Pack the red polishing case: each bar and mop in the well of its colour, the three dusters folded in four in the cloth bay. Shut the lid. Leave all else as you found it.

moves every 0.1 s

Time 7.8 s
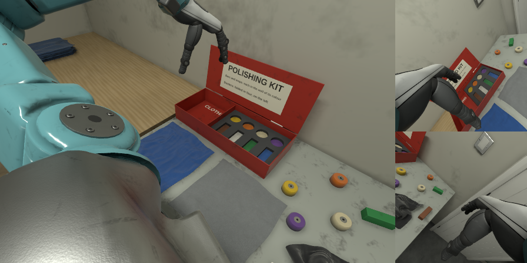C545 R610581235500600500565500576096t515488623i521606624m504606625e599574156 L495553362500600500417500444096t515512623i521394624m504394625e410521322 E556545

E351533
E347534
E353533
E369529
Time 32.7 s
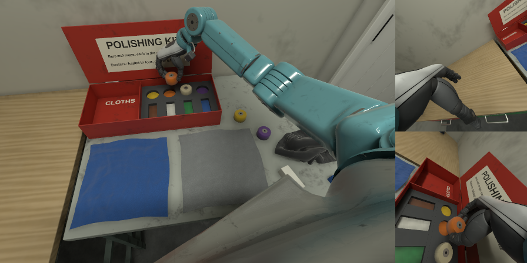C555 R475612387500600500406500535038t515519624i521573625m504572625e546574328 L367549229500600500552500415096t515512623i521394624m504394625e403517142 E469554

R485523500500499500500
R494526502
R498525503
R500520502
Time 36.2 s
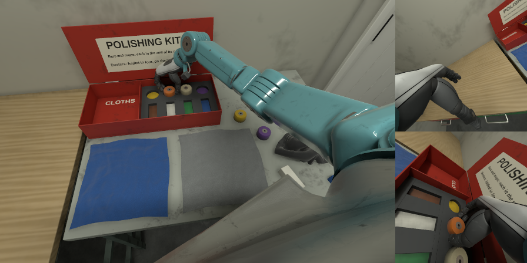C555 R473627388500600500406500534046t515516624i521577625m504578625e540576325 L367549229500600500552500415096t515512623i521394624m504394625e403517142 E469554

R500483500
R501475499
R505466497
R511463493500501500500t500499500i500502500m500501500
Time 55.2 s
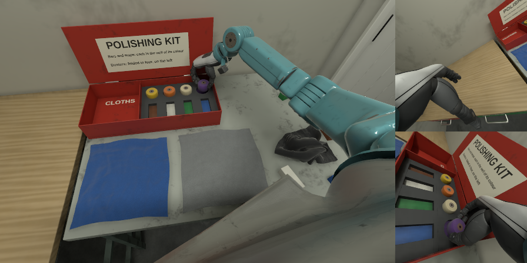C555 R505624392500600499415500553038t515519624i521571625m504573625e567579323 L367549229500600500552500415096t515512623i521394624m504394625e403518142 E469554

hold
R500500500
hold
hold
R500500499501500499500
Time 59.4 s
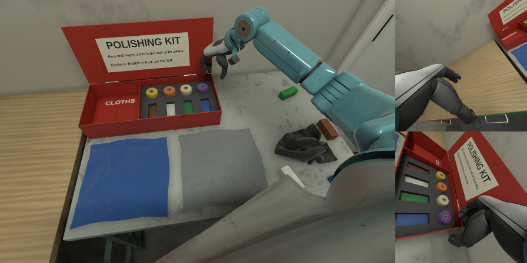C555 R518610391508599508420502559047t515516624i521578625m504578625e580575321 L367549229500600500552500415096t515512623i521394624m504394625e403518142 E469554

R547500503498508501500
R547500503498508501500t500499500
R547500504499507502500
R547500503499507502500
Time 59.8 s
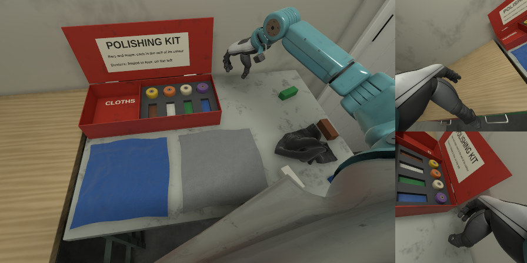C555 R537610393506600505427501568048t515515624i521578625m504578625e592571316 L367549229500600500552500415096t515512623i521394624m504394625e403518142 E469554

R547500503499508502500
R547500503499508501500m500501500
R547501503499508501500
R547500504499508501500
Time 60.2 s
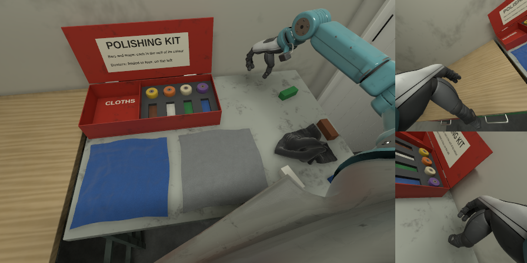C555 R557610394504600503435500576048t515515624i521578625m504579625e602566311 L367549229500600500552500415096t515512623i521394624m504394625e403518142 E469554

R547500504499508502500
R547500503499507502500i500501500
R547501503499507501500
R546502503499508501500
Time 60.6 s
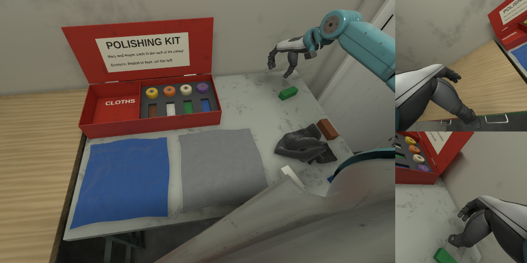C555 R576610395502600501443500582049t515515624i521579625m504579625e608561307 L367549229500600500552500415096t515512623i521394624m504394625e403518142 E469554

R544509503499508501500
R540518502499507501500
R527531501499505501500
R513540501
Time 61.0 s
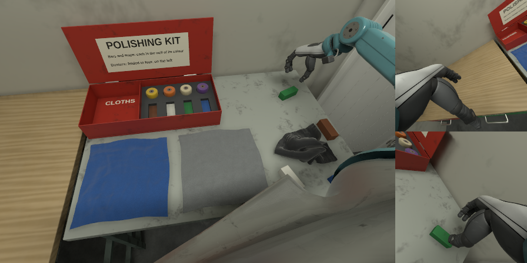C555 R592617396499600500451500587049t515515624i521579625m504579625e608564306 L367549229500600500552500415096t515512623i521394624m504394625e403518142 E469554

R503541501
R500537500
R500529500
R500522500
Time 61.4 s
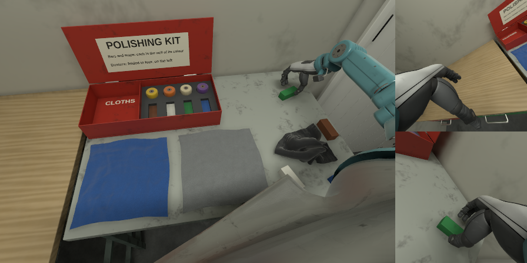C555 R593633396499600500452500588049t515515624i521579625m504579625e603571307 L367549229500600500552500415096t515512623i521394624m504394625e403518142 E469554

R500515500
R500510500
hold
hold
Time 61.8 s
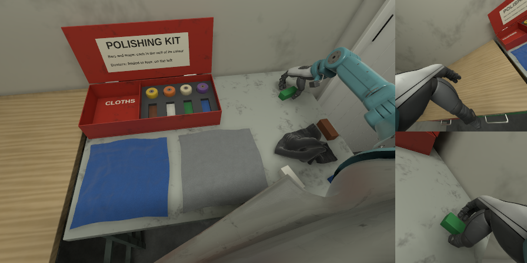C555 R593637396500600500452500588049t515515624i521579625m504579625e600574308 L367549229500600500552500415096t515512623i521394624m504394625e403517142 E469554

hold
Rt500505500i500495500m500496500
hold
Rt500505500i500495500m500496500
Rt500504500i500495500m500496500
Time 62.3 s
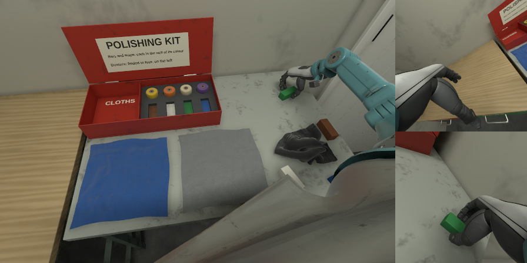C555 R593637396500600500452500588041t515519624i521574625m504575625e601574308 L367549229500600500552500415096t515512623i521394624m504394625e403517142 E469554

Rt500504500i500495500m500496500
Rt500504500i500495500m500496500
Rt500504500i500495500m500496500
Rt500504500i500495500m500496500
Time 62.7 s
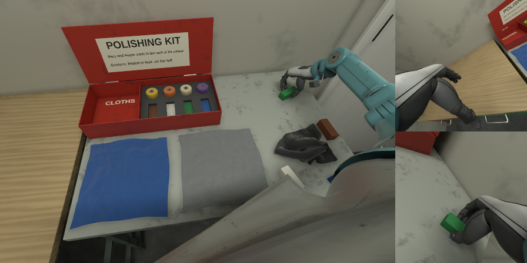C555 R593637396500600500452500588031t516523624i521568625m504570625e601574308 L367549229500600500552500415096t515512623i521394624m504394625e403517142 E469554

Rt500501500i500495500m500496500
Rt500499500i500495500m500496501
Ri500499500m500496501
Rm500495500
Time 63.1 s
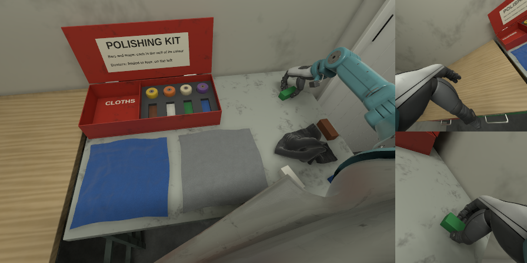C555 R593637396500600500452500588027t515523625i522564626m504566626e601573308 L367549229500600500552500415096t515512623i521394624m504394625e403517142 E469554

Ri500501500m500494500
Rt500502500i500499500m500499500
Rt500507499i499495499m500499499
Rt500513497i499492498m500498498
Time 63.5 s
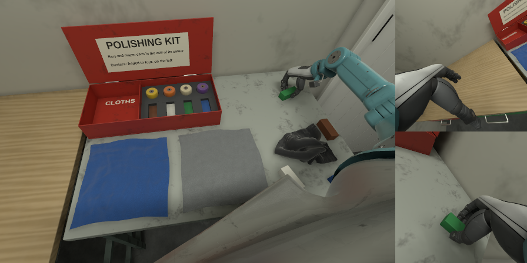C555 R593637396500600500452500588026t516523625i521564626m504563626e601573308 L367549229500600500552500415096t515512623i521394624m504394625e403517142 E469554

Rt500515497i499491498m500496498
Rt501514497i500492497
Ri500491497m501494498
hold
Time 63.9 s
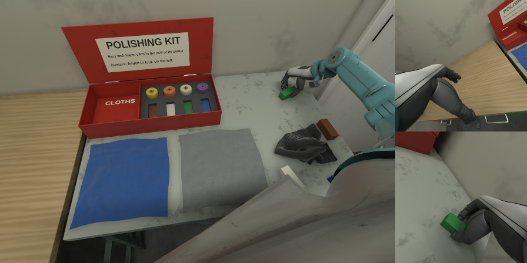C555 R593637396500600500452500588023t515525624i521563625m504563625e601574308 L367549229500600500552500415096t515512623i521394624m504394625e403518142 E469554

hold
R500494500
R500485500
R500472500
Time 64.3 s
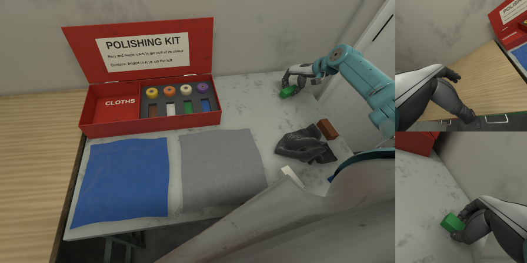C555 R593633396500600500452500588023t515525624i521563625m505563625e602572307 L367549229500600500552500415096t515512623i521394624m504394625e403518142 E469554

R499461500e517478496
R498455499e518473497
R494455498500499500500
R485462496500495500500
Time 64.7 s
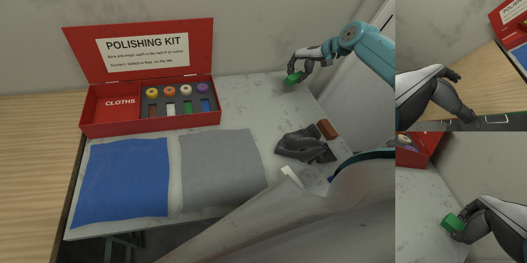C555 R591616396500600500451500587023t515525624i521563625m505563625e609563305 L367549229500600500552500415096t515512623i521394624m504394625e403518142 E469554

R475470494499491500500
R466482491499488500500
R459491489500485500500
R456498488500484500500
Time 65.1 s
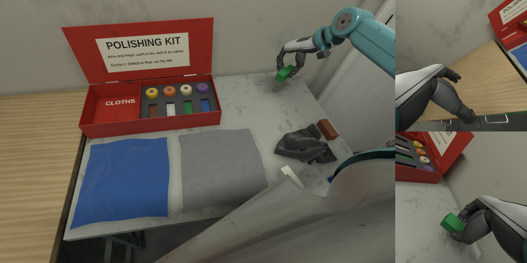C555 R576609392501600500435501576023t515525624i521563625m505563625e610560306 L367549229500600500552500415096t515512623i521394624m504394625e403518142 E469554

R455499488500484501500
R454500487500484501500
R454500487500484500500
R454500487499484500500
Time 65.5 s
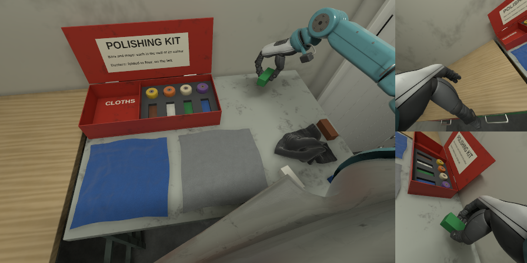C555 R557609387501600500420501560023t515525624i521563625m505563625e606563308 L367549229500600500552500415096t515512623i521394624m504394625e403518142 E469554

R454500488499485500500
R454500488500485501500
R455499488500484501500
R455499487500484500500
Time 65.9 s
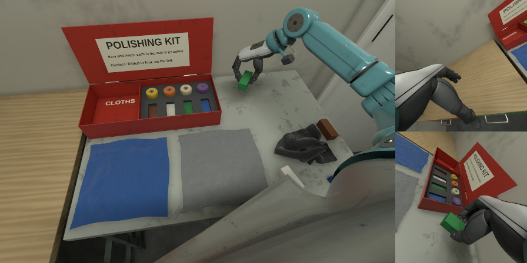C555 R539609381501600499408501540023t515525624i521563625m505563625e598569313 L367549229500600500552500415096t515512623i521394624m504394625e403518142 E469554

R454500487500484500500
R454500487500484500500
R454500488499484500500
R454499488499485500500
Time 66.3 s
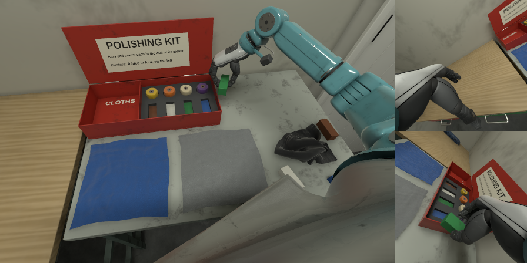C555 R519609376501600499402502518023t515525624i521563625m505563625e587573319 L367549229500600500552500415096t515512623i521394624m504394625e403518142 E469554

R455500488500485501500
R455500487500485501500
R455500487500484500500
R458503489500484500500
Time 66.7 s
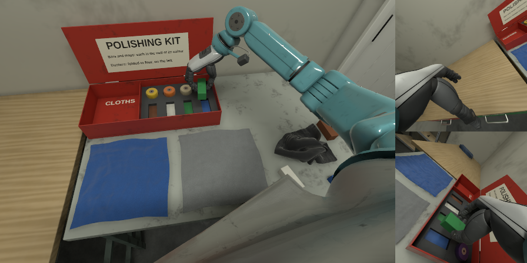C555 R501610371501600499400501496023t515525624i521563625m505563625e573576324 L367549229500600500552500415096t515512623i521394624m504394625e403518142 E469554

R463509490500486500500
R475517493500492500500
R487522496500497500500
R495526498
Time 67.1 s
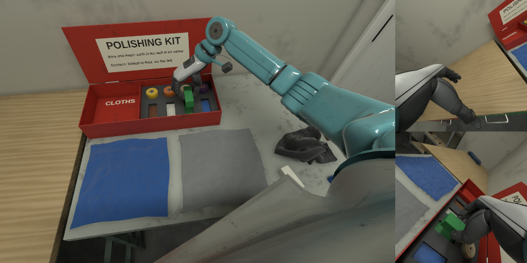C555 R492617368502600499401501485023t515525624i521563625m505563625e563578325 L367549229500600500552500415096t515512623i521394624m504394625e403518142 E469554

R499525499
R500519500
R500512500
R500506500
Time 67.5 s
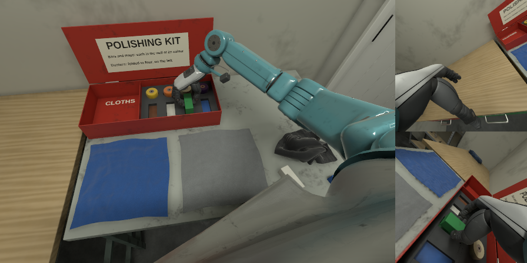C555 R491624368501600499401501485023t515525624i521563625m505563625e562580323 L367549229500600500552500415096t515512623i521394624m504394625e403518142 E469554

hold
hold
hold
Rt502514497m499495499
R500501501501500501500
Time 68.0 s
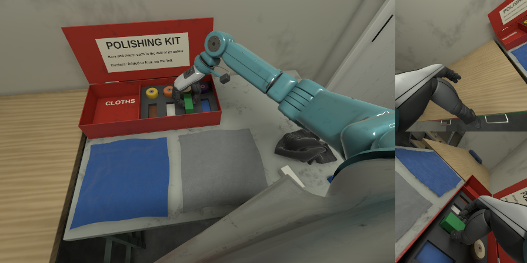C555 R492625368501600499401501486023t515525624i521563625m504563625e562581323 L367549229500600500552500415096t515512623i521394624m504394625e403518142 E469554

R500503501
R500504501501500501500
R500505500501501501500
R500505500
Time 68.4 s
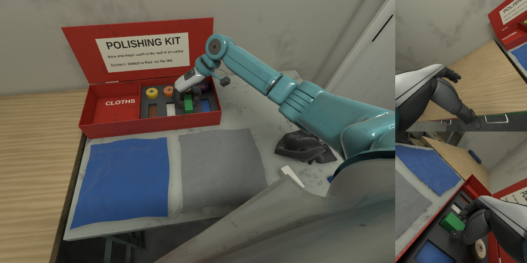C555 R491627368500600501401500486023t516525624i521563625m503563626e562582322 L367549229500600500552500415096t515512623i521394624m504394625e403518142 E469554

R501506500
R501505500
R500504500
R500502500
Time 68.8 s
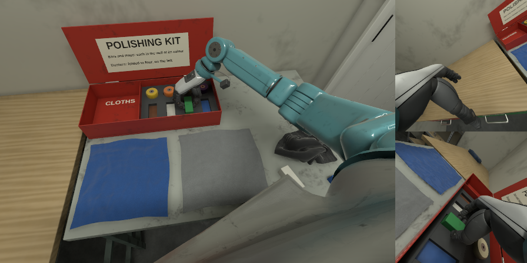C555 R491628368500600501401500486023t516525624i521563625m503563626e562582322 L367549229500600500552500415096t515512623i521394624m504394625e403518142 E469554

hold
hold
R500501500t500507499i500496499m500498499
Rt500501500i500499500m500499500
Rt500499500i500501500m500501500
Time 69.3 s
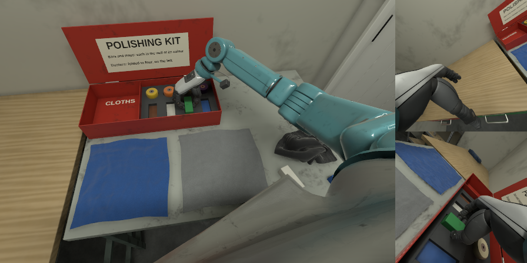C555 R491628369500600501401500486025t515524625i521563626m503563626e562582322 L367549229500600500552500415096t515512623i521394624m504394625e403518142 E469554

Rt500498500i500502500m500502500
Rt500498500i500503500m500503500
Rt500497500i500503500m500503500
Rt500496500i500507500m500508500
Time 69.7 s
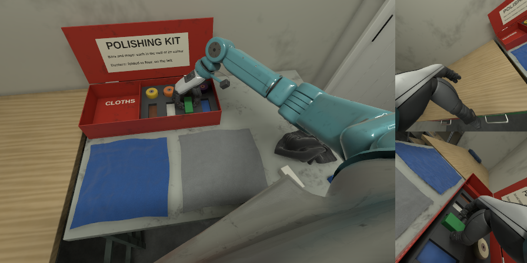C555 R491628369500600501401500486029t515522625i521566625m503566626e562582322 L367549229500600500552500415096t515512623i521394624m504394625e403518142 E469554

Ri500507500m501508500
Ri500507500m501508500
Ri499504500
hold
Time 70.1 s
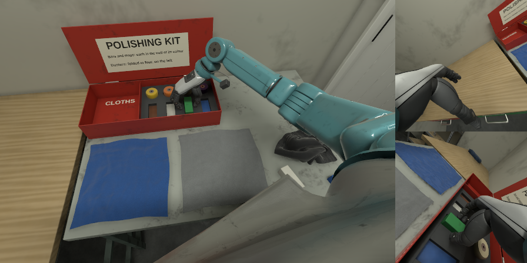C555 R491628368500600501401500486039t515519625i521573625m504574625e562582322 L367549229500600500552500415096t515512623i521394624m504394625e403518142 E469554

Rt500504500i500499500m500500499
Rt500509498i500495499m500497499
Rt501514498i500492499m500495499
Rt501514497i500492498m500495499
hold
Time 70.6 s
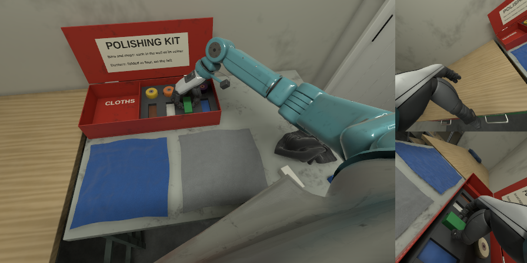C555 R492629369500600501401500486025t515528623i521567624m504570624e562582322 L367549229500600500552500415096t515512623i521394624m504394625e403518142 E469554

Rt500507499i500497500m500497500
R499499500t500500501i500501501m500500501
R499496500t500496501i500503501m500502501
R500490500
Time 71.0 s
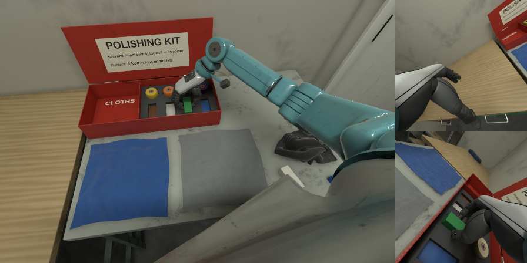C555 R492628368500600501401500486029t515526624i521569625m504570625e562582322 L367549229500600500552500415096t515512623i521394624m504394625e403518142 E469554

R500483501
R501475499t500497500
R502466496t500498500
R509466490500499500500t500498500i500501500m500501500
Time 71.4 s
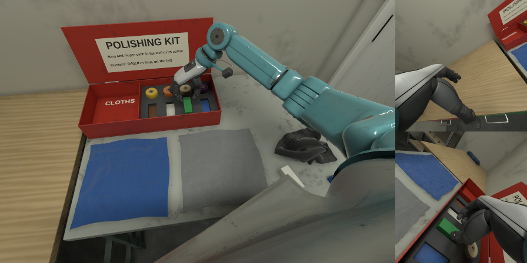C555 R492616367500600501401500486032t515523624i521570625m504571625e564580323 L367549229500600500552500415096t515512623i521394624m504394625e403518142 E469554

R520475482500497500500
R530488474499496500500t500498500i500502500m500502500
R535497471499496500500m500501500
R537501471499496500500t500498500i500502500m500502500e545495483
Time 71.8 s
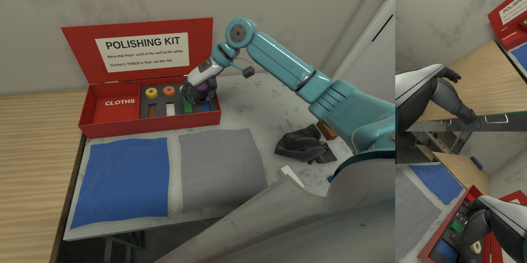C555 R505611357499600501402500481036t515522624i521572625m504572625e578579320 L367549229500600500552500415096t515512623i521394624m504394625e403518142 E469554

R537503471499496500500m500501500
R536503471499495500500t500498500m500502500
R536503470499495500500i500501500m500501500
R536503470500496500500t500498500i500502500m500501500
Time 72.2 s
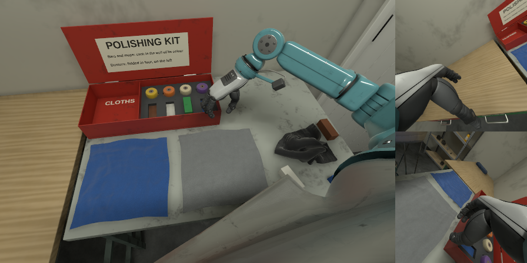C555 R520612345499600501403500475039t515520624i521574625m504574625e596574312 L367549229500600500552500415096t515512623i521394624m504394625e403518142 E469554

R537503471500496500500m500501500
R534502473499496500500t500498500
R529502477499497500500i500501500m500501500e529461485
R524502480499497499500e522472485
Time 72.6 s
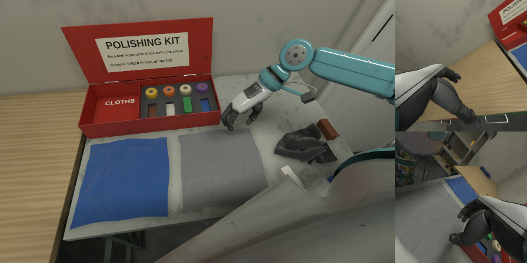C555 R533613334499600501404499471042t515518624i521575625m504575625e611560303 L367549229500600500552500415096t515512623i521394624m504394625e403518142 E469554

R525502479499496499500t500499500i500501500m500502500e516500475
R530503474499496500500m500501500e513527459
R536504471499496500500t500498500i500502500m500502500
R539504471500496499500
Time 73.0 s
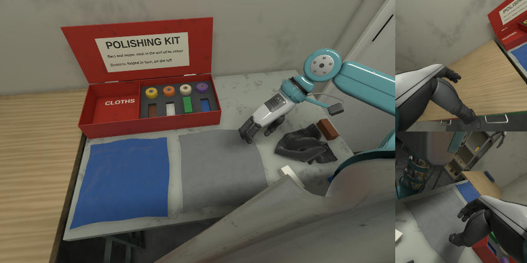C555 R546614324499600500406499465045t515517624i521577625m504577625e617565289 L367549229500600500552500415096t515512623i521394624m504394625e403518142 E469554

R538503471500496499500
R537503470499496499500i500501500m500501500
R537504470499496499500t500498500i500502500m500502500
R537506470499496499500
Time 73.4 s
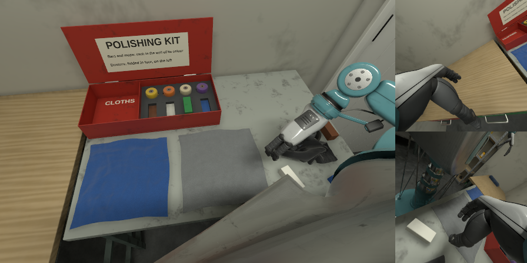C555 R561615312499600501408499460048t515515624i521578625m504579625e620570268 L367549229500600500552500415096t515512623i521394624m504394625e403518142 E469554

R533513473499496499500i500501500m500501500
R525525479
R516533487500498500500
R508536494
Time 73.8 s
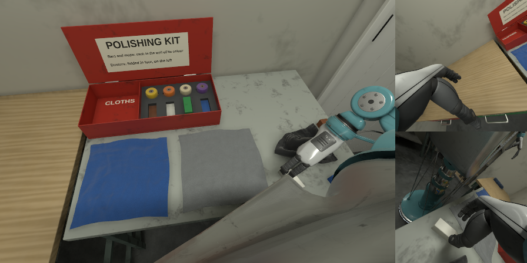C555 R570626304499600500410499456049t514515624i521579625m504579625e620572255 L367549229500600500552500415096t515512623i521394624m504394625e403518142 E469554

R502533498
R500526500
R500519500
R500512500
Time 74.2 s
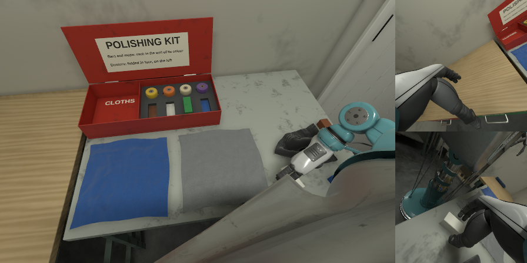C555 R571636304499600500410499456049t514515624i521579625m504579625e618575254 L367549229500600500552500415096t515512623i521394624m504394625e403518142 E469554

R499507500
hold
R500501500
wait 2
Rt501503500i500498500m500498500
Rt501505500i500495500m500495500
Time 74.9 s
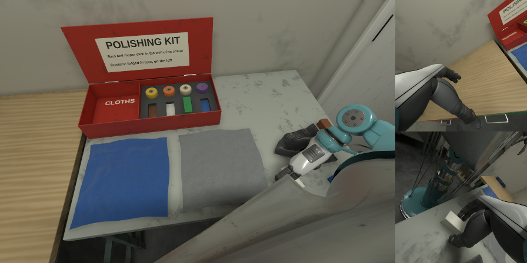C555 R571637304499600500410499456049t515515624i521579625m504579625e618576254 L367549229500600500552500415096t515512623i521394624m504394625e403518142 E469554

hold
Rt500504500i500495500m500495500
Rt500504500i500495500m500495500
Ri500495500m500495500
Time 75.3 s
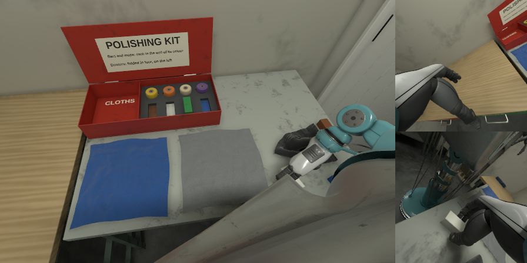C555 R571637304499600500410499456037t515520624i521572625m504573625e618576254 L367549229500600500552500415096t515512623i521394624m504394625e403518142 E469554

Rt500504500i500495500m500495500
Rt500504500i500495500m500495500
Rt500504500i500495500m500495500
Rt500504500i500495500m500495500
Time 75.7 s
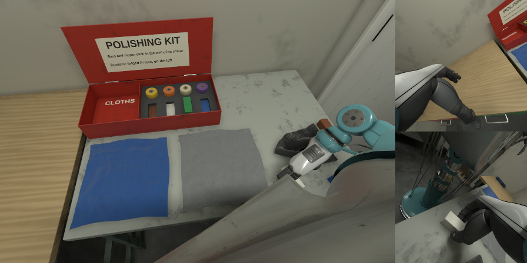C555 R571637304499600500410499456027t515524624i521567625m504567625e618576254 L367549229500600500552500415096t515512623i521394624m504394625e403518142 E469554

Rt500504500i500495500m500495500
Rt500502500i500499500m500499500
Rt500508498i500496499m500499499
Rt501513496i499494497m500498498
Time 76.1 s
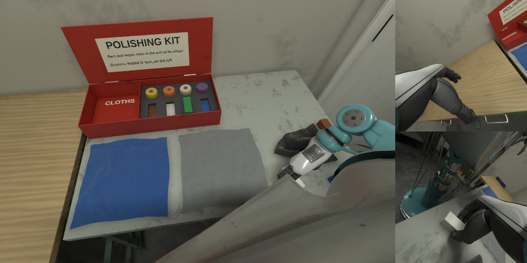C555 R571637304499600500410499456024t515525624i521565626m504565625e618575254 L367549229500600500552500415096t515512623i521394624m504394625e403518142 E469554

Rt501514496i499492497m500497498
Ri499491497m500494498
hold
hold
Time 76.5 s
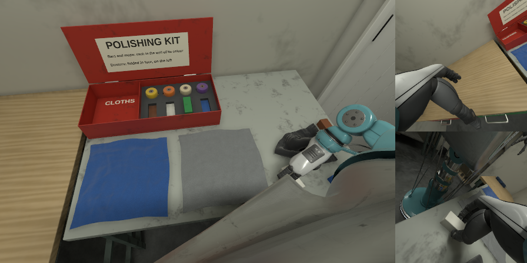C555 R571637304499600500410499456023t515526624i521565625m504565625e618576254 L367549229500600500552500415096t515512623i521394624m504394625e403518142 E469554

Rt501513497
Re495507498
Re489516494
R500497500e489516494
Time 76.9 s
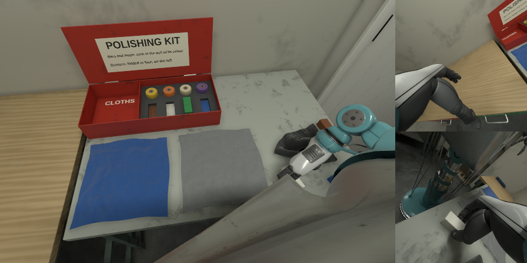C555 R571637304499600500410499456023t515526624i521564625m504564625e616579253 L367549229500600500552500415096t515512623i521394624m504394625e403517142 E469554

R500491500e495507497
R500481500
R500469500
R499460501e510485505
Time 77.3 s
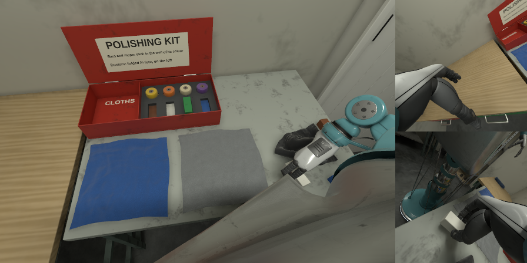C555 R571627304499600501410500456023t515526624i521564625m504564625e615579252 L367549229500600500552500415096t515512623i521394624m504394625e403518142 E469554

R497456502e511483509
R492458505
R482464512499502500500
R473474519499503500500
